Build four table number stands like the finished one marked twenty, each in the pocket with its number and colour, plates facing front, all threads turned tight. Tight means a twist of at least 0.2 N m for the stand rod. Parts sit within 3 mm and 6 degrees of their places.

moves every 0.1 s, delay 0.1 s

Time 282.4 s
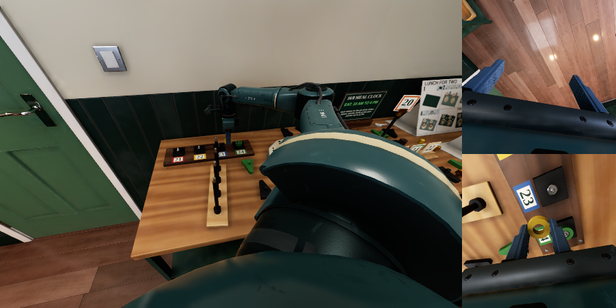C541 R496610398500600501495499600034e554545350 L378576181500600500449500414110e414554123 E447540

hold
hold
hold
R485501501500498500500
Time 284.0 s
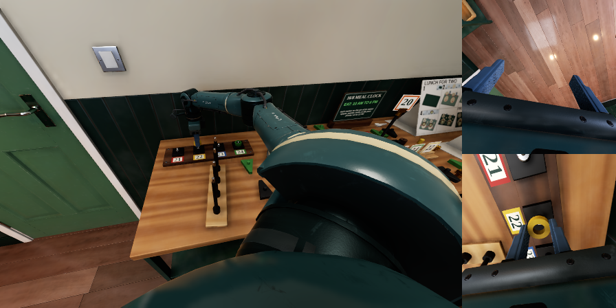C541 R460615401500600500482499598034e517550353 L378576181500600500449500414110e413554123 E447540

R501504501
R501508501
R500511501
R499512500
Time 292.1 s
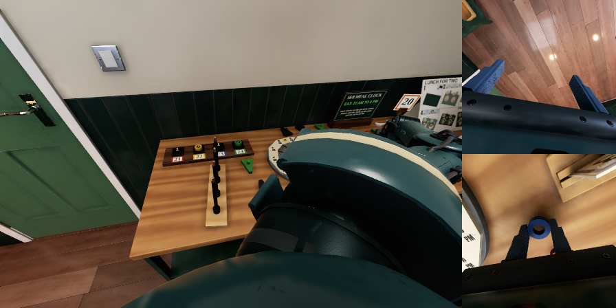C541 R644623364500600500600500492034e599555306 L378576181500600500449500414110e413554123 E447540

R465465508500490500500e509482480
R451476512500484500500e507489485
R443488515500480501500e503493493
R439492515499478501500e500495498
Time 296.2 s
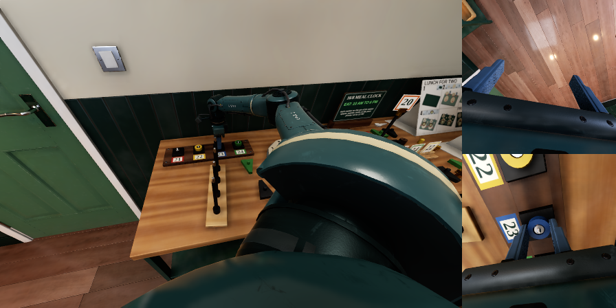C541 R485623406500600500482500598037e535549353 L378576181500600500449500414110e413554123 E447540

hold
hold
hold
R500499500
hold
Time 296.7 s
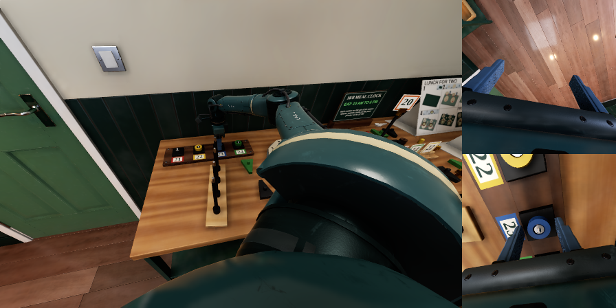C541 R485623406500600500482500598052e535549353 L378576181500600500449500414110e413554123 E447540

R501491500
R504478499
R517473494500502500500
R538479488500507500500
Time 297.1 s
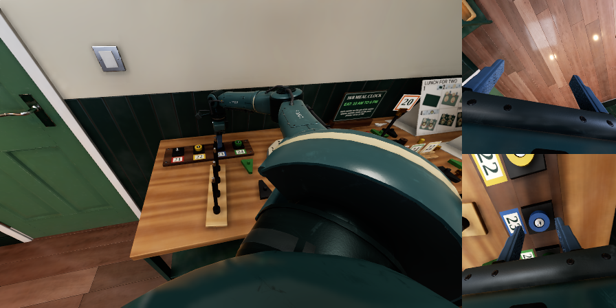C541 R486617405500600500482500598052e537548353 L378576181500600500449500414110e413554123 E447540

R552488484500511500500
R558493483499513500500
R558496483499513500500
R559497483499514500500
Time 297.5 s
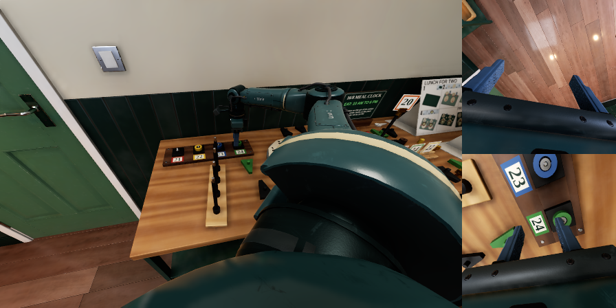C541 R508611398500600500499500600052e559545348 L378576181500600500449500414110e413554123 E447540

R560497484500514500500
R560496485500514499500
R558496486499514499500e536501469 Le500501500
R559497486499514500500e533503466
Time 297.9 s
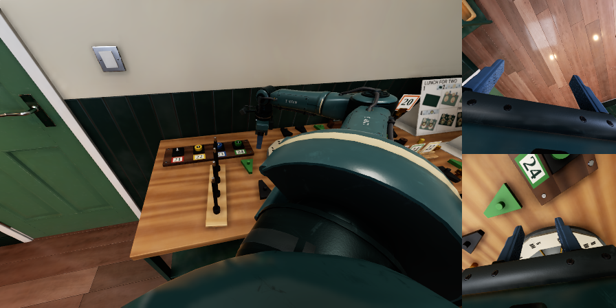C541 R534610391500600500520500598052e579544335 L378576181500600500449500414110e413554123 E447540

R559497486499514500500e531502465
R560497485500514500500e527500465
R559497485500514500500e524499465
R558497485500512500500e520499466
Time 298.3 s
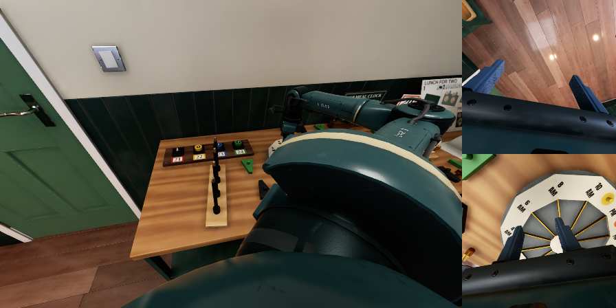C541 R560608384500600500541500591052e593545319 L378576181500600500449500414110e413554123 E447540

R558498484499511500500e516500470
R559500483499511500500e514500469
R558502482500511499500e512500470
R557503481500511499500e510500472
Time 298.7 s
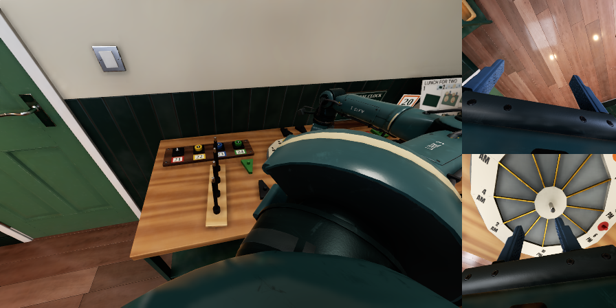C541 R586608376499600500556501583052e600545305 L378576181500600500449500414110e413554123 E447540

R558504479500512500500e508502475 Le500501500
R557505478500514500500e506503478
R556507476500514499500e505502480
R554507475500514499500e504502483
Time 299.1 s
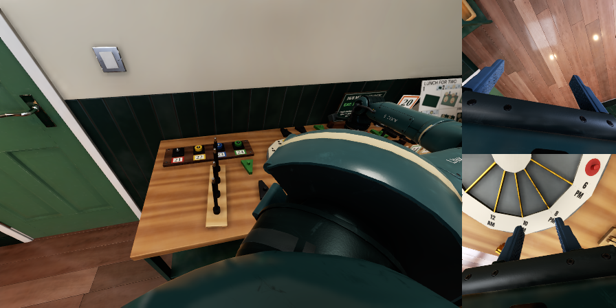C541 R611610367499600500571500570052e604546294 L378577181499600500449500414110e413555123 E447540

R554506473500514500500e503503484
R554505471500514500500e502504486
R551506469500514500500e502504489
R548506468500514500500e501504490
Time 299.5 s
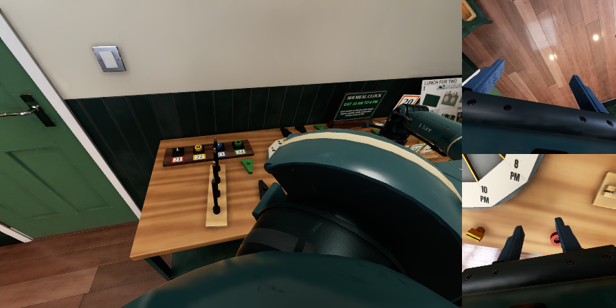C541 R634612354499600500585500553052e605547286 L378576181500600500449500414110e413555123 E447540

R539508473500510499500e501506495
R526512481499505499500
R513510490
R505505497
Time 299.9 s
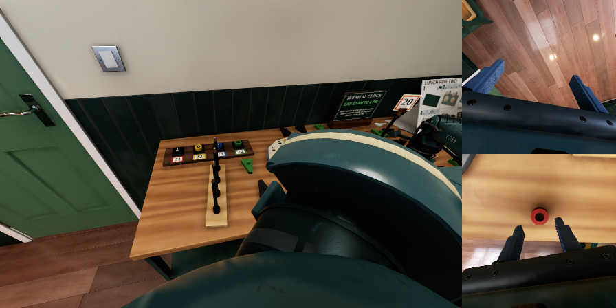C541 R649616344500600499591501542052e605549284 L378576181500600500449500414110e413554123 E447540

hold
hold
hold
R498512502
R496524502501500500500
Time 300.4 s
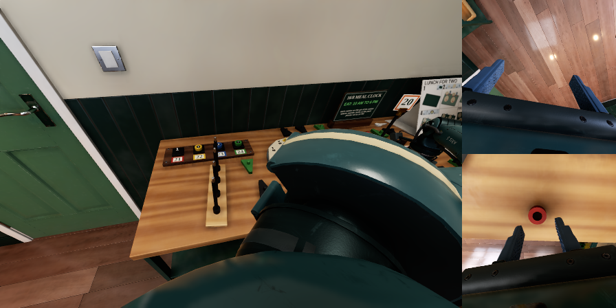C541 R650616343500600499590500543052e605550284 L378576181500600500449500414110e413554123 E447540

R497527502
R499522500500500500500
R500513500
hold
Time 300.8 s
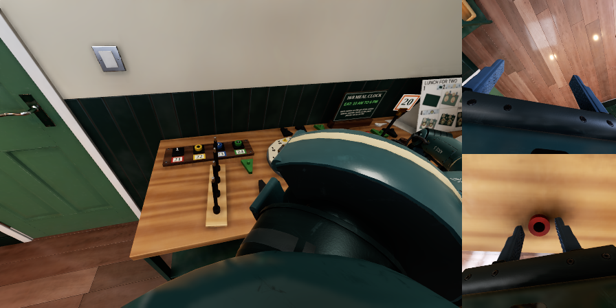C541 R649627344500600500590500543052e604555286 L378576181500600500449500414110e413554123 E447540

R500500500
hold
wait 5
R500500500500500500470
hold
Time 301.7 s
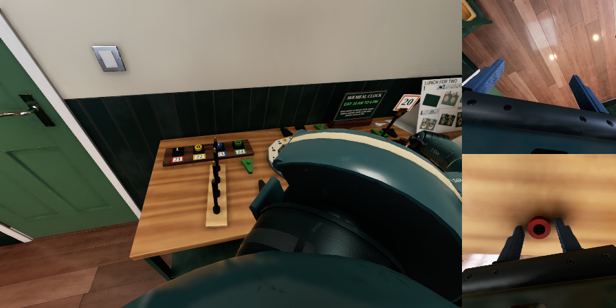C541 R649628344500600500590500543052e604555286 L378576181500600500449500414110e413554123 E447540

hold
hold
hold
hold
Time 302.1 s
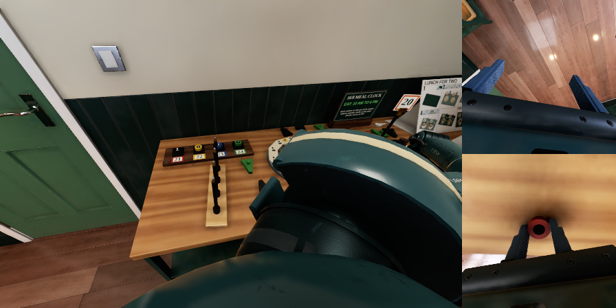C541 R649628344500600500590500543035e604555286 L378576181500600500449500414110e413554123 E447540

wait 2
R500484500
R498468501
R485462508500498500500
R470465518500495500500e502483496
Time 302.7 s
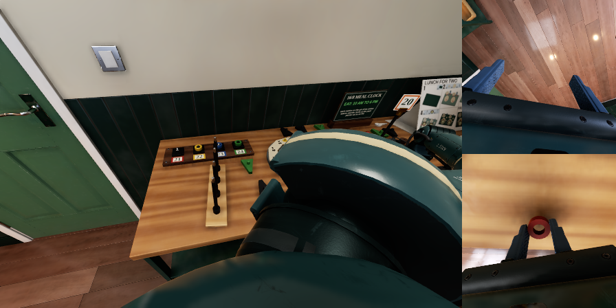C541 R648621344500600500590500543035e605551284 L378576181500600500449500414110e413554123 E447540

R457477525500491500500e501490501
R449489528500489501500e500494507
R445493529500488501500e499496512
R445494528500488500500e498498514
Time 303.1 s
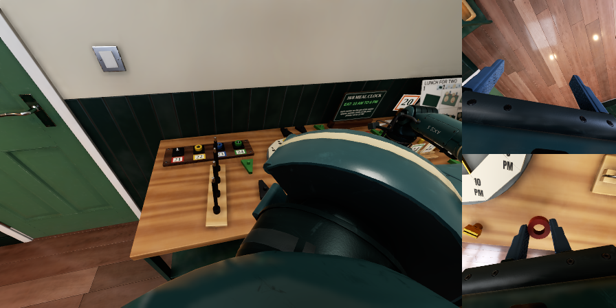C541 R631610354500600500585500553035e605546284 L378576181500600500449500414110e413554123 E447540

R445494527500488500500e498496518
R444495526500488501500e495496522
R442494525500488501500e495497524
R442493524500488500500e493499526
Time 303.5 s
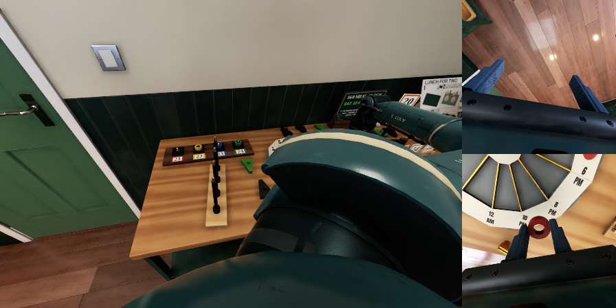C541 R607608366500600500573500568035e604544292 L378576181500600500449500414110e413554123 E447540

R443495523500488500500e491501529
R443495522500487500500e489500531
R442495520500487500500e487500532
R441495519500487501500e484500533
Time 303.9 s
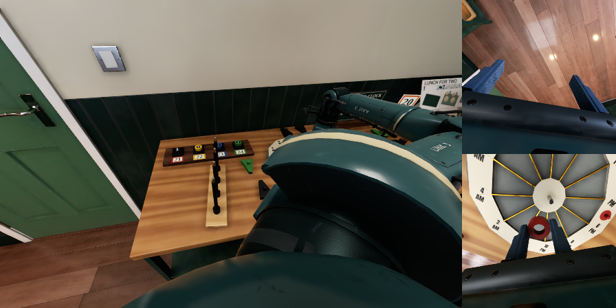C541 R582606377500600500559500580035e600544304 L378576181500600500449500414110e413555123 E447540

R441495518500488501500e482500534
R440496516500488500500e478500535
R440496515500487500500e476500535
R439495514501487500500e472500535
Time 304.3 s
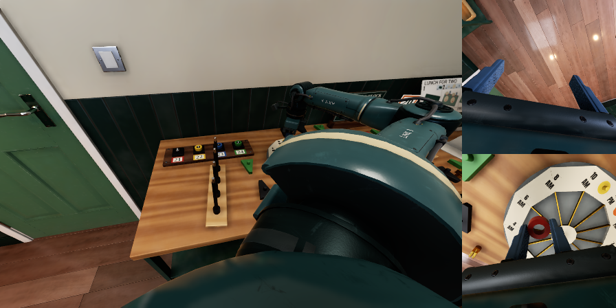C541 R556604385500600499543500590035e592544320 L378576181500600500449500414110e413555123 E447540

R439496513500487500500
R440495511500487501500
R439495510500487501500
R439495509501488500500
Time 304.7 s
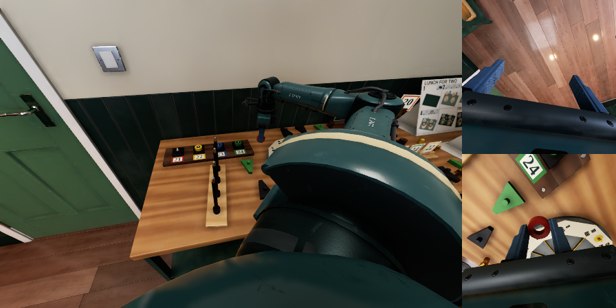C541 R529602391500600499524501597035e579544335 L378576181500600500449500414110e413555123 E447540

R439496508501488500500
R438496506500488500500
R438498505500490500500e452498521
R439500504500492500500e450498518
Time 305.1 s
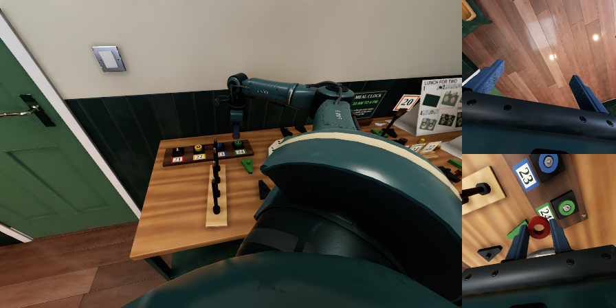C541 R502600395500600500506500600035e560544347 L378576181500600500449500414110e413555123 E447540

R440504502500491501500e448500514
R439509501501489501500e446502510
R439512501501489500500
R440513500500489500500
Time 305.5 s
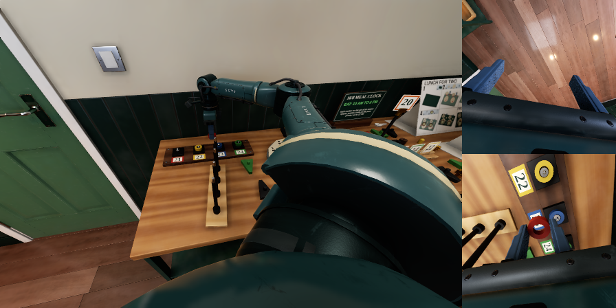C541 R475602396500600499491501600035e536544353 L378576181500600500449500414110e413555123 E447540

R441514498500488501500
R445513497501488501500
R457510497501491500500
R470506498501494500500
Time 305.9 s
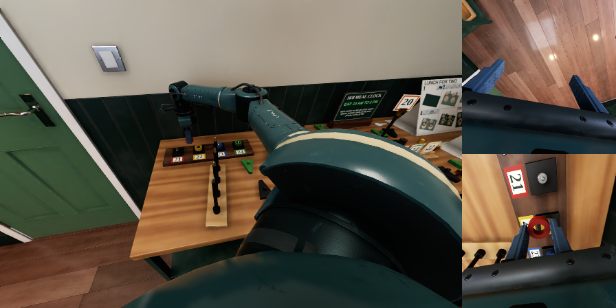C541 R449608396500600499474501596035e509547352 L378576181500600500449500414110e413555123 E447540

R485504499
hold
hold
hold
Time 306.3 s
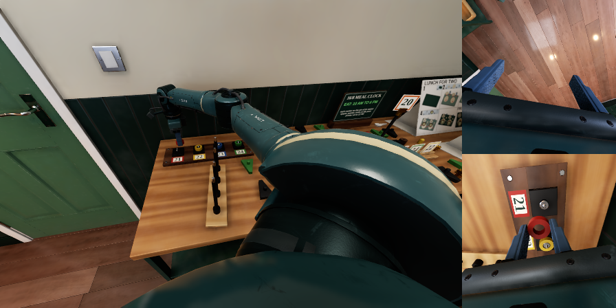C541 R441610395500600500468500595035e499548348 L378576181500600500449500414110e413555123 E447540

hold
B503504497
B509511491
B515519484
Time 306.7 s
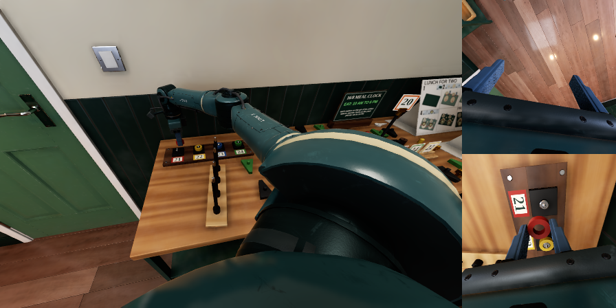C541 R441610395500600500468500595035e499548348 L378576181499600500449500414110e413555123 E447540

R498500500 B520525479
B523529477
B525531476
B524530476
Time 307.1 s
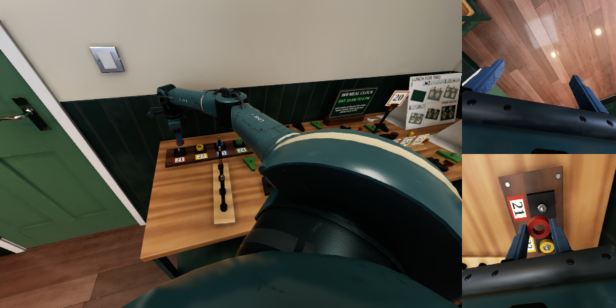C541 R441610396500600500469500595035e499548348 L378576181499600500449500414110e413555123 E447540

B521526478
B517521482
B511514488
B505506495
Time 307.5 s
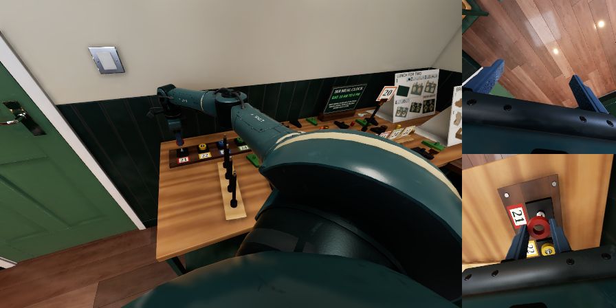C541 R441610396500600500469500595035e500548348 L378576181500600500449500414110e413554123 E447540

hold
hold
hold
hold
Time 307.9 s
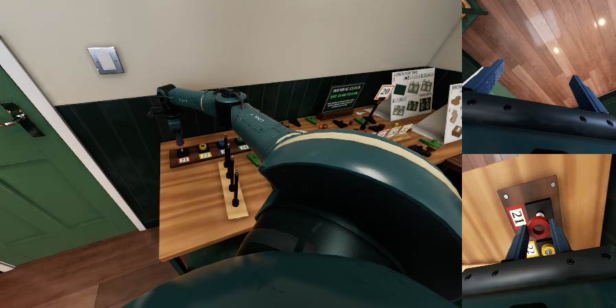C541 R441610395500600500469500595035e499548348 L378576181500600500449500414110e413555123 E447540

hold
hold
R500506500
R501512501
R501514501
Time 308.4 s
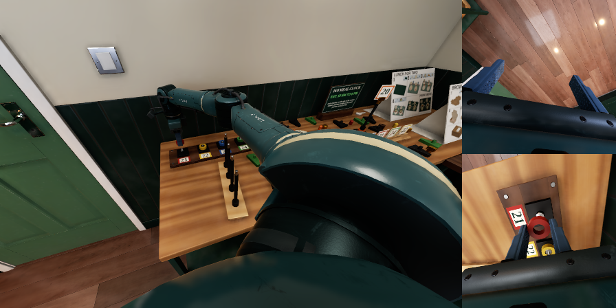C541 R441611396500600500469500595035e499548348 L378576181500600500449500414110e413555123 E447540

R500511500
R500506500
hold
hold
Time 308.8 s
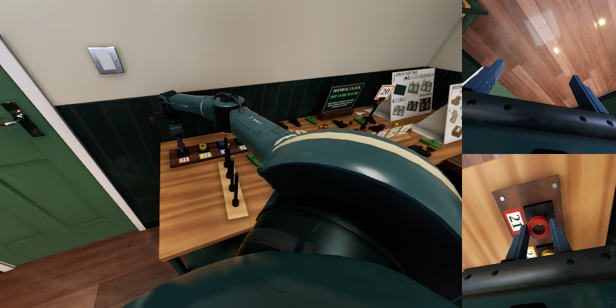C541 R441615396500600500468500595035e499551348 L378576181500600500449500414110e413555123 E447540

hold
R500504501
R500509501
R499512500
R500512500
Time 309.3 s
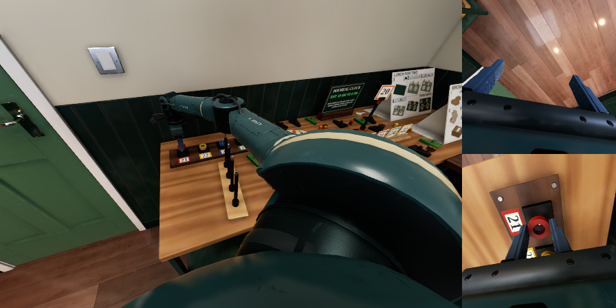C541 R441617396500600500468500595035e498552347 L378576181500600500449500414110e413555123 E447540

R500512500
R500511500
R500508500
hold
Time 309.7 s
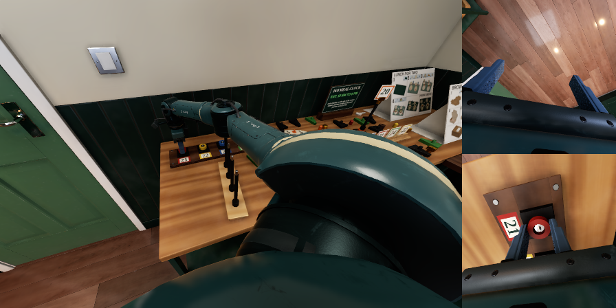C541 R441622396500600500468500595035e496554346 L378576181500600500449500414110e413555123 E447540

hold
hold
R500501500500500500511
hold
R500500500
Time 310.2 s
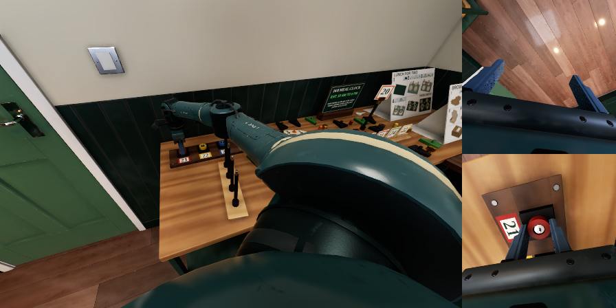C541 R441623396500600500468500595037e496555346 L378576181500600500449500414110e413555123 E447540

hold
hold
R500499500
R500492500
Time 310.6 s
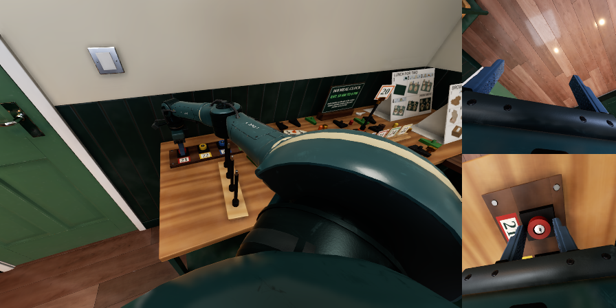C541 R441623396500600500468500595046e496555346 L378576181500600500449500414110e413555123 E447540

R502479499
R508469495500497500500
R517464489500491500500
R526464484500485500500
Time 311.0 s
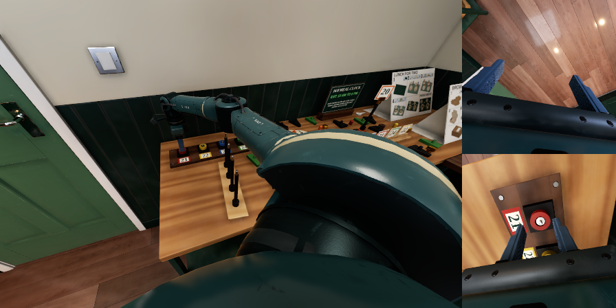C541 R443615395500600500467500594046e502550349 L378576181500600500449500414110e413555123 E447540

R532464479500479500500
R536463476500474500500
R538463475500472500500
R539463474499472500500
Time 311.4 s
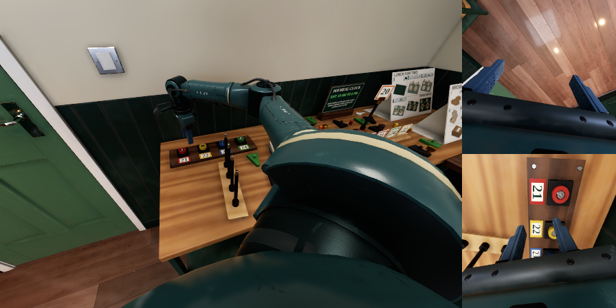C541 R456599386500600501441499580046e524543354 L378576181500600500449500414110e413555123 E447540

R539464474499472499500
R540467473500471499500
R543475471500471499500
R545483470499470499500
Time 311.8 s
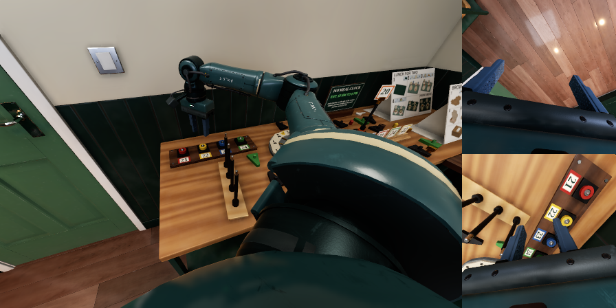C541 R473583375500600501413499549046e544539352 L378576181500600500449500414110e413555123 E447540

R546491470499470499500
R543497472499472500500
R534500478499479500500
R522501485499486499500
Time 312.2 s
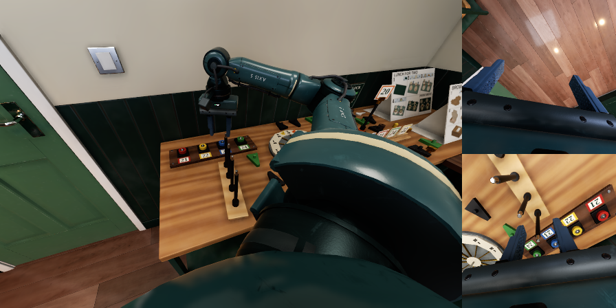C541 R492578362499600501400499508046e564541345 L378576181500600500449500414110e413555123 E447540

R510501493500493499500
R503500498
hold
R500500500499500500500
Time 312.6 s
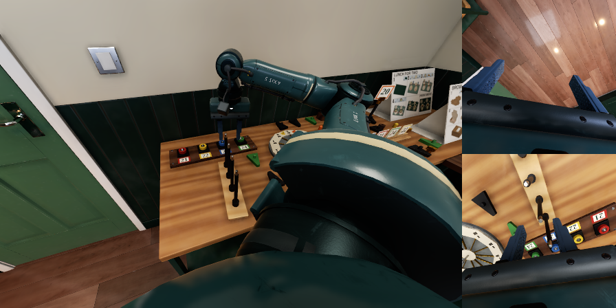C541 R498579358500600501400500495046e569542342 L378576181500600500449500414110e413555123 E447540

hold
R499503500500500500482
R498515501
R497528501
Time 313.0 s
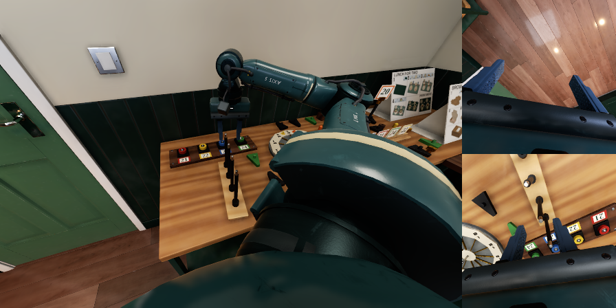C541 R498579358500600500400500495043e569542342 L378576181500600500449500414110e413555123 E447540

R498538501
R499540501
R500534501
R500524500
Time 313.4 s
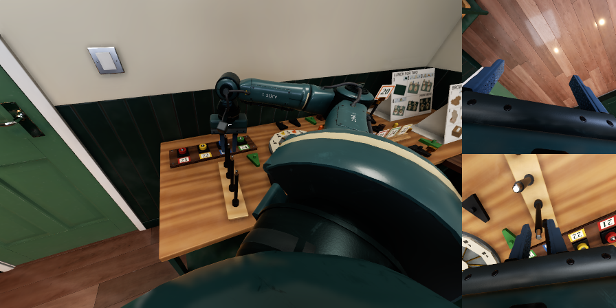C541 R497594358500600500400500495028e570543342 L378576181500600500449500414110e413555123 E447540

R500512500
R500503500
hold
hold
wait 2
